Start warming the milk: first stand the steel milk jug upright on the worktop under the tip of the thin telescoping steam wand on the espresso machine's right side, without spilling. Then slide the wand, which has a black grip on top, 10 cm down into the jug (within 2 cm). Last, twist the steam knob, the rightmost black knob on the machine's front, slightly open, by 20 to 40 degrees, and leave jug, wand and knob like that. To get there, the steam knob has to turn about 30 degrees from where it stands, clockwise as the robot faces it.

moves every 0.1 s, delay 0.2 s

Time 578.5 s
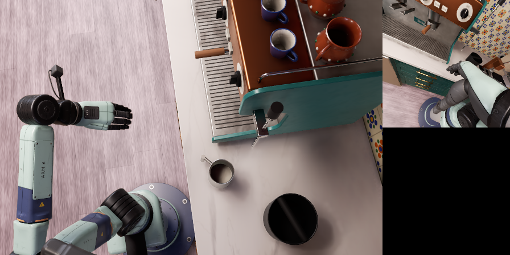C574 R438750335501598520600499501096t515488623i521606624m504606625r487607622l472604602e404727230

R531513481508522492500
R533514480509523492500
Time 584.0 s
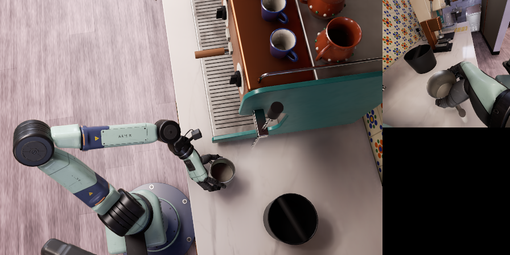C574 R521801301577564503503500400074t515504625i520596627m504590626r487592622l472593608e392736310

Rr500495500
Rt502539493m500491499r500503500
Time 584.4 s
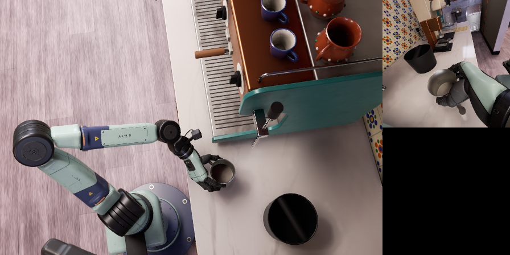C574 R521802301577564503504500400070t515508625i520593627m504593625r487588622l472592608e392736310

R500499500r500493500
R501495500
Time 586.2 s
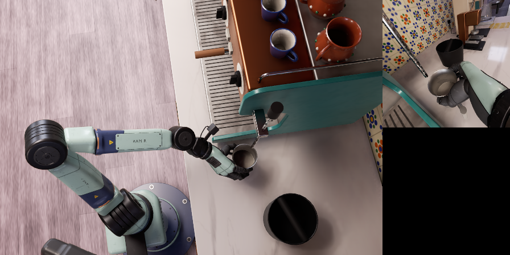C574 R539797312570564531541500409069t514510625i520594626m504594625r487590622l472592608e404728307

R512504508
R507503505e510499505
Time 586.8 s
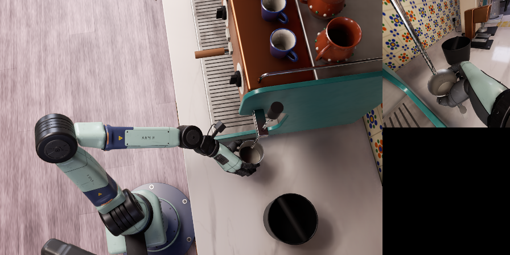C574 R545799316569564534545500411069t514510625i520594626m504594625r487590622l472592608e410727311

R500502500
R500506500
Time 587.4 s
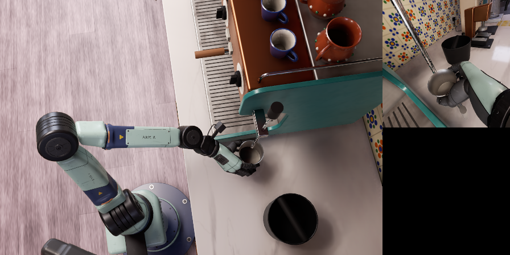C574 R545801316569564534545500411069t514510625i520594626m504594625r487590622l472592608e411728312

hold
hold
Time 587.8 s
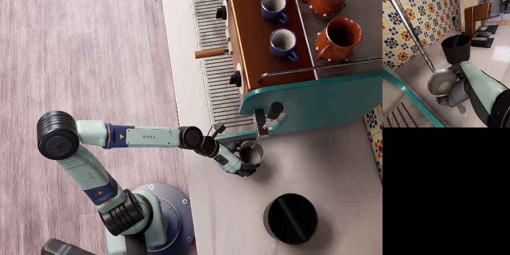C574 R545802316569564534545500411069t515510625i520594626m504594625r487590621l472592608e411728313

Rt500498500i500502500m500502500r500502500l500501500
Rt500497500i500504500m500505500r500505500l500504499
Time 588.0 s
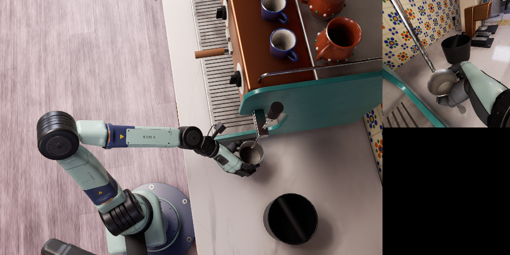C574 R545802316569564534545500411070t516509625i521595626m504594625r487590621l472592608e411728313

Rt500486499i500505500m500511500r500510500l500510496
Rt500480497i501507498m500511500r500512500l500511495
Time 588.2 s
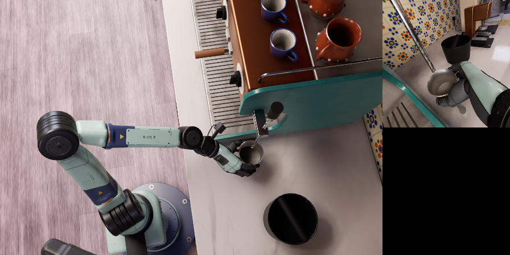C574 R545802316569564534545500411074t515507625i520597626m504595625r487591622l472593608e411728313

Rt500485498i501507498m500505500r500509500l500507496
Rt500494499i501507498l500502499
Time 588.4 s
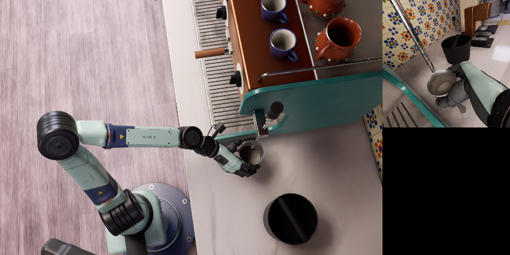C574 R545801316569564534545500411081t515503625i520600626m504599625r487595622l472597606e411728313

R499499500t500498500m500501500r500504500l500502499
R494494497i500501500
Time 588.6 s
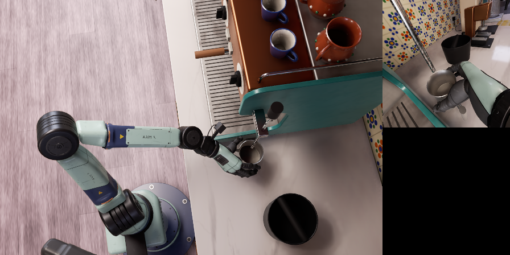C574 R545801316569564534545500411096t515488623i521604625m504605625r487603622l472603603e411728313

R487488493
R478480487i500498501
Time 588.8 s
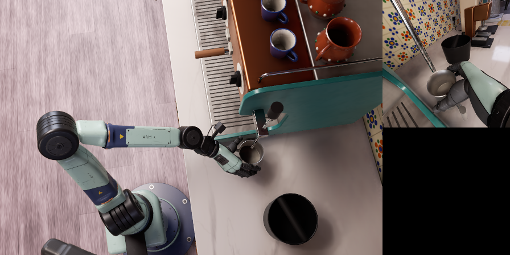C574 R545801316569564534545500411096t515488623i521608623m504605625r487606622l472604602e411728313

R471472483
R463463479501502499500
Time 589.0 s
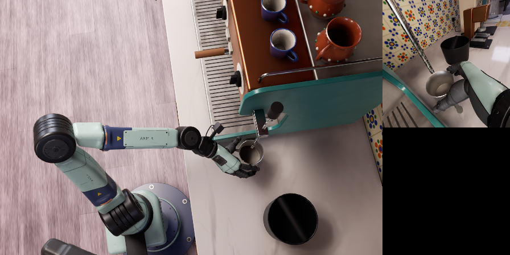C574 R543799315569564534545500411096t515487623i521606624m504606625r487607622l472605602e409728311

R460455477501503498500i500499500r501496500l500497502
R465444482501504497500t500509503i500495502m500497501
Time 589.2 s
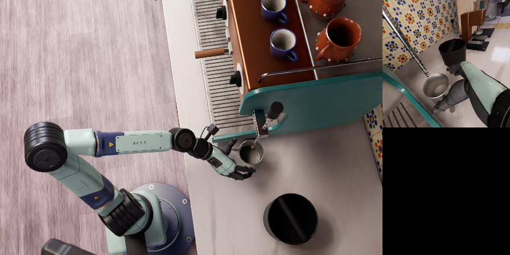C574 R540796313569564534545500411096t515488623i521606624m504606625r487607622l472605602e404727305

R476435489t500504501i500496501m500495500r500496500l500497502
R487427496501503498500t500505501i500495501r500496500l500497502
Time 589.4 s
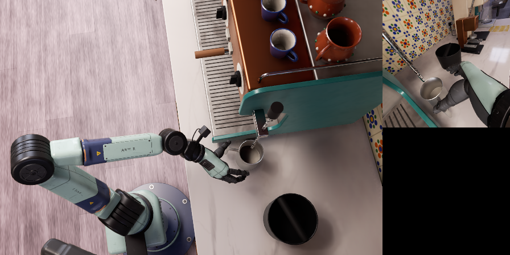C574 R534790309569564534544500410096t515488623i521605624m504606625r487606622l472604602e397727297

R495422501501503498500t500504500i500495500m500496500r500495500l500496502
R499421504t500505500i500495500m500495500r500495500
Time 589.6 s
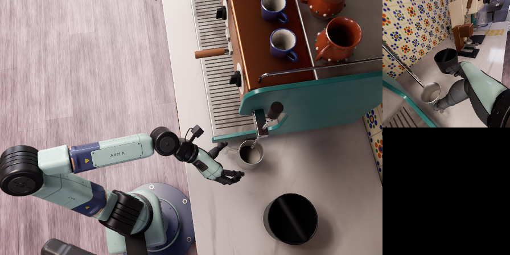C574 R529778307571562532542500409094t515493624i521601625m504602626r488602622l472602604e390729290

R501420505501502498500t500505500i500496500m500495500r500495500l500494503
R502421505t500504500i500496500m500496500r500495500l500499501
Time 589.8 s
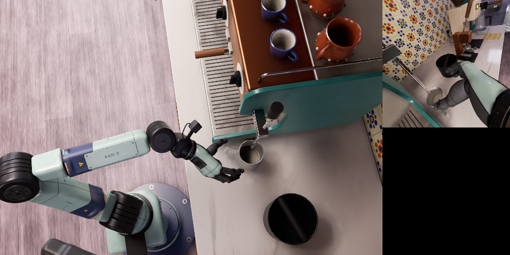C574 R528766307572562532540500409089t515496625i521598626m504601625r488599622l472599605e388729286

R502421505501502498500t500504500i500496500m500490500r500495500l500495502
R502421505t500504500i500496500m500495500r500495500l500496502
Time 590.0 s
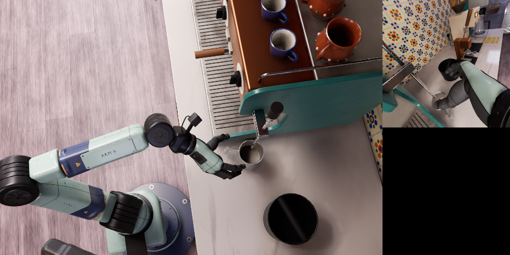C574 R528754308573561531539500408082t515499625i521595626m504597625r488596622l472596606e388728284

R502421505500502498500t500510500i500491500m500491500r500495500l500495502
R502421505501502498500t500504500i500496500m500495500r500495500l500495501
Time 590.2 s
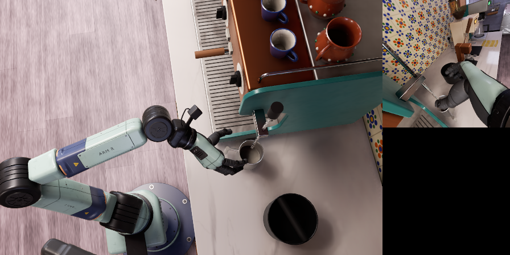C574 R529741309574560531539500408076t515501625i521592626m504592625r488593622l473593608e390727282

R502421505501502498500t500509500i500492500m500495500r500495500l500494501
R502422505501502498500t500503500i500496500m500495500r500495500
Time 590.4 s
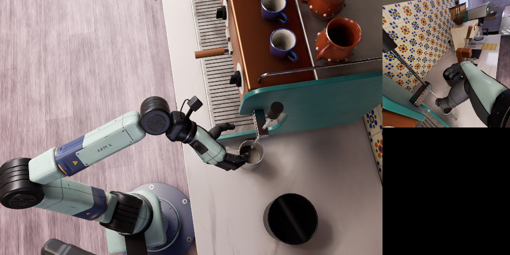C574 R529729309574560530538500407067t515506625i521588626m504588625r488590622l472591609e393725282

R503424506t500509500i500491500m500495500r500495500l500496500
R508431507500502498500t500503500i500495500m500495500r500495500l500496500
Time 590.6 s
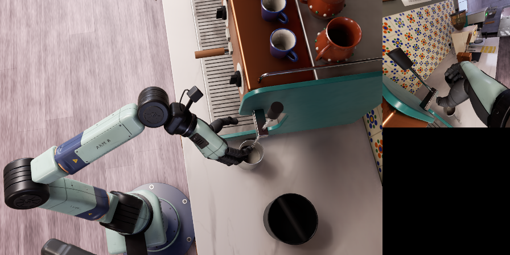C574 R529717310575559530537500407061t515509625i521585626m504585625r488587622l473586610e397723281

R515440509t500503500i500495500m500495500r500495500
R525459511t499503500i500496500m500495500r500495500l500497500
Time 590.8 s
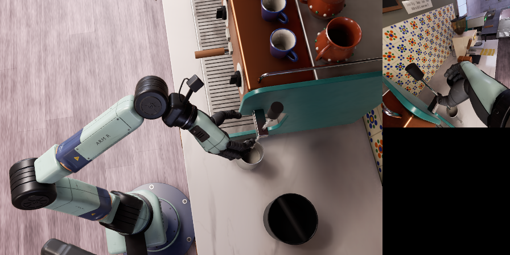C574 R529708311576559529536500407056t515511625i521582626m504583626r488584622l473585610e402720281

R533477513i500496500m500495500r500495500l500497500e553485492
R536491513t500504500m500496500r500495500l500497500
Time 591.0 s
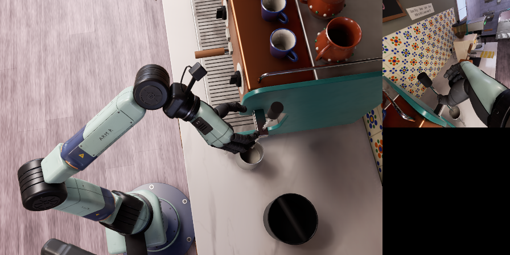C574 R531698312576558528535499406050t516514625i521578626m504580626r488581622l473582610e409718280

R533498512t500501500m500499500l500496500
R527501509t501508499i500495499m500497499
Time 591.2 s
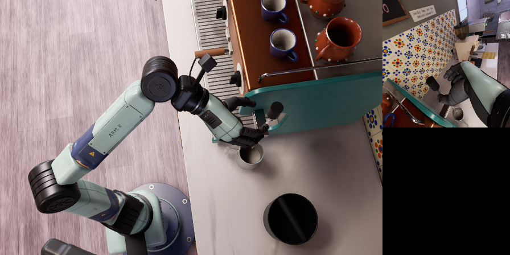C574 R537692315576558528535499406044t515516625i521575626m504576626r488577622l473579610e418715278

R520501507t500502500i500499500m500499500
R513500504t500507499i500497499m500497499
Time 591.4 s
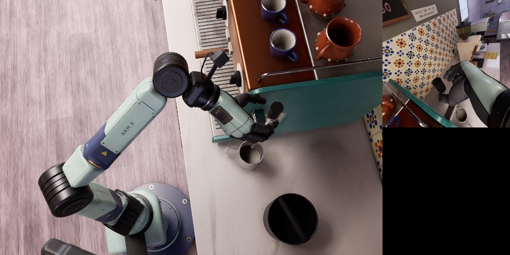C574 R542692316577558528535499406042t515517625i521574626m504575625r488575622l473577610e425713276

Rt500499500i500502500m500501500
R502499501501500500500m500501500
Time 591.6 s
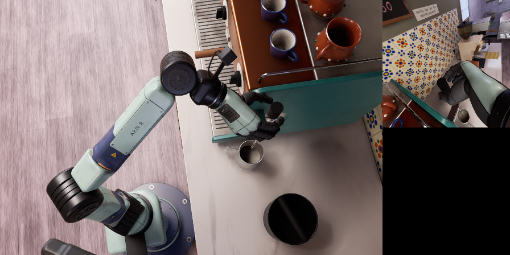C574 R545693317577558528535499406037t515521624i521572625m504573625r488575622l473576610e431712273

R501500501t500504500i500495500m500495500r500494500l500496500
Rt500511500i500489500m500489500r500488500l500489500
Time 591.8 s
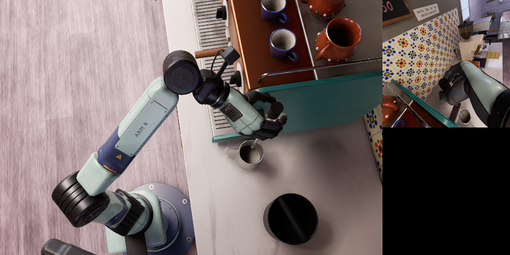C574 R546692318577558528535499406036t515522624i521572625m504573625r488575622l473576610e435712271

Ri500489500m500489500r500488500l500489500
Rt500502500i500498500m500499500r500494500l500494500
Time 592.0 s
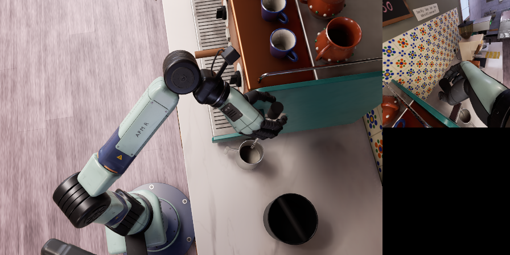C574 R546692318577557528535500406032t515523624i521570625m504571625r488572622l473574610e436712271

Rt501511496i500497498m500499498
Rt502525490i499490496m500495497
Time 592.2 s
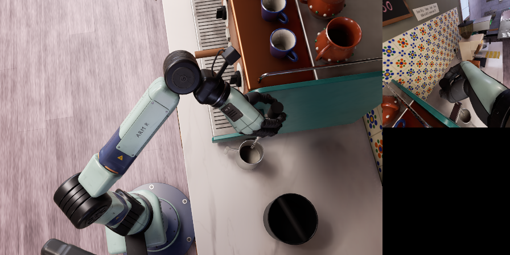C574 R546692318577557529535500406023t515528625i521564626m504566626r488563622l472566610e436712270

Rt504534485i499484494m500491496
Rt503531486r500495498
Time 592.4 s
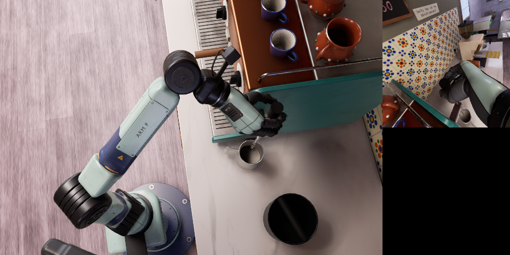C574 R546692318577557529535500406023t515528624i521565625m504567625r488563622l472566610e436712270

Rt503532486i499482494m501488496r500493498l500498500
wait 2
R499505500i500483494
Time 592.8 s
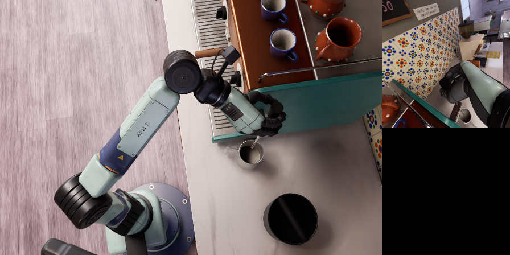C574 R546692318577558529535500406019t516531623i520564625m504567624r487563621l472565610e437712270

R499512500
R499522500
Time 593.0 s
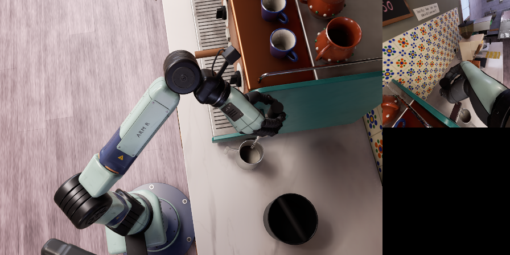C574 R546692318577558529535500406019t516531624i520563625m504567624r487562621l472564610e436712270

R499530500
R499536499
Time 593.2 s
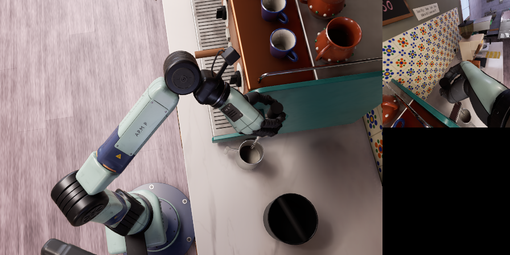C574 R546694318577557528535500406019t517531624i521563625m505567625r487562621l472564610e434712272

R499539499
R499539499
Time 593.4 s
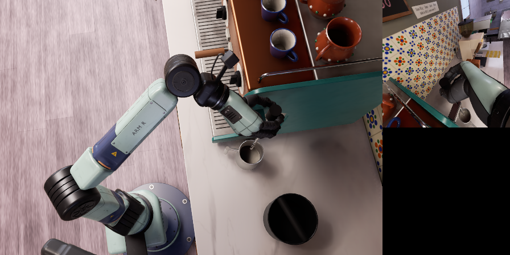C574 R546698318577557528535499406019t517531623i522563625m505567625r487562621l472564610e430713275

R499539499
R499535499t501533486r501494498
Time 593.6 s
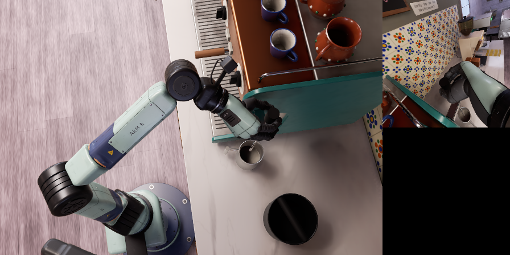C574 R546704318577557528535499406019t517531624i522563625m505567625r487562621l472564610e425713277

R500531499
R500526499
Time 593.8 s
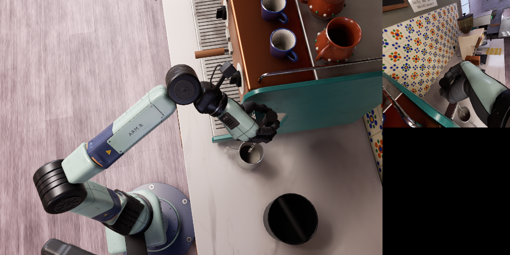C574 R546709318577557528535499406019t517531624i522563625m505567625r487562621l472564610e421714278

R499521499
R499514499
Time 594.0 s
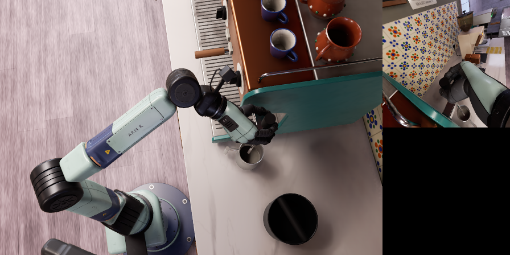C574 R546714318577557529535500406019t517531624i522563625m505567625r487562621l472564610e419715279

R499509499
hold
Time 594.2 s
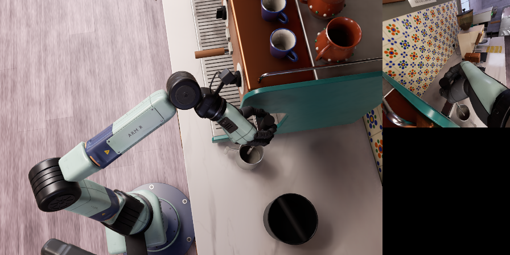C574 R546716318577557529535500406019t517531624i522563625m505566625r487562621l472564610e418715279

hold
hold
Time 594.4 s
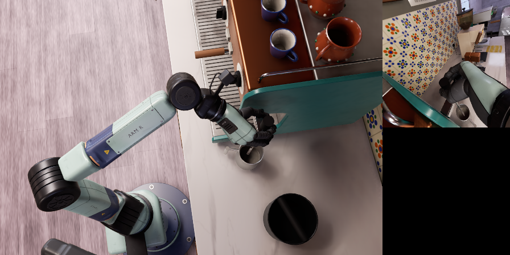C574 R546718318577557529535500406019t517531624i522563625m505567625r487562621l472564610e417715280

Rt500533485
Rt499525490i499487496m500492498r501496499
R500501499t500509498i500496499m500497500r500499500
Rt500499500i500501500m500501500r500501500l500501500
R500500499t500497500i500503500m500503500r500503500l500504500
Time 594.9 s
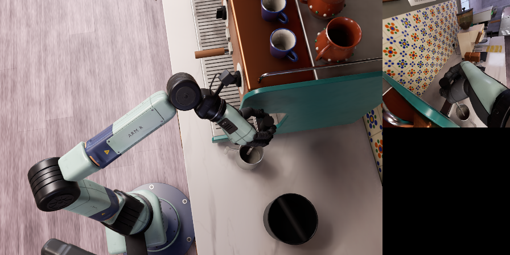C574 R546718318577557529535500406020t517530624i522564625m505567625r488562622l472564610e417715280

Rt500496500i500505500m500505500r500505500l500506500
R500500500t499491500i499509500m500508500r500511500l501510500
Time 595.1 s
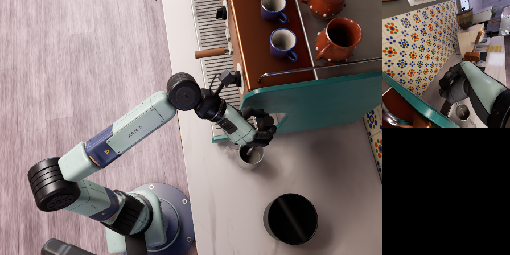C574 R546718318577557528535500406023t517528624i522565625m505568625r487563622l472564610e417715280

Rt498491500i499506500m500504500r500509500l500509500
Rt498495500m499501500
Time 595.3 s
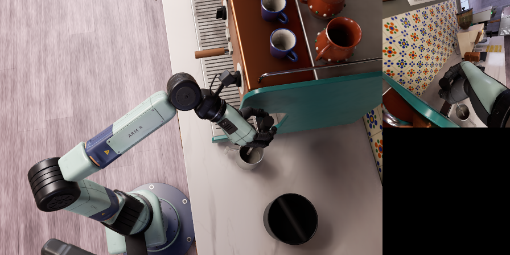C574 R546718318577558528535500406028t517526624i522568625m505571625r487566622l472568610e417715280

Rt499499500
R499500500
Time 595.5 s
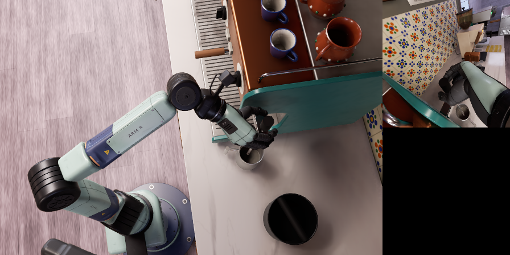C574 R546718318577558529535500406037t516521624i521572625m505574625r487572622l473574610e417715280

R492500500500501498500e487504507
R483500499501502496500e476508511
R471501499501503494500e461514514
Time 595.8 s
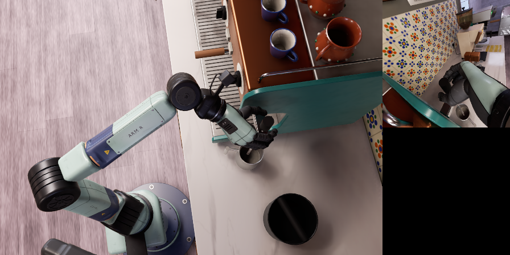C574 R546718318577557529535500406038t515520624i521573625m504573625r487574622l472576610e417715280

R461501499502503492500e452519515
R449502502503504490500
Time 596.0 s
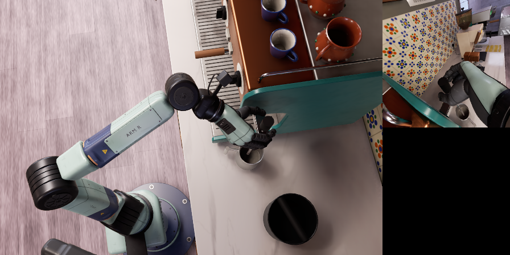C574 R545718318578556528534500406038t515520624i521573625m504573625r487574622l472576610e415716281

R443503507504506487500i500501500r500498500l500498500
R445505523504507485500t500507499i500498500m500498500
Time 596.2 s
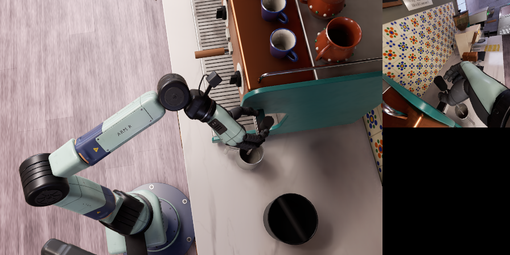C574 R541718318579554527533499406038t515520624i521573625m504573625r487574622l472576610e408719283

R454507540504508483500t500504500i500497500m500497500r500497500l500497500
R465510553504508482500t501510498i500495499m500497499
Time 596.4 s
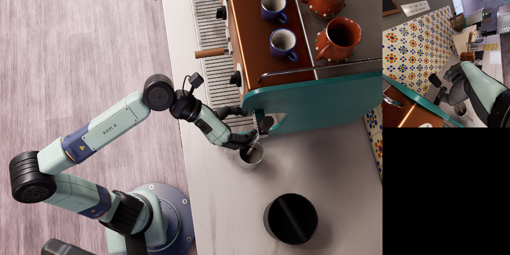C574 R531718318584548526530499405038t515520624i521573625m504573625r487574622l472576610e398723286

R473511559504508483500t500501501i500497500m500497500r500497500l500497500
R479511557504508484500t500506499i500497500m500498500r500498500
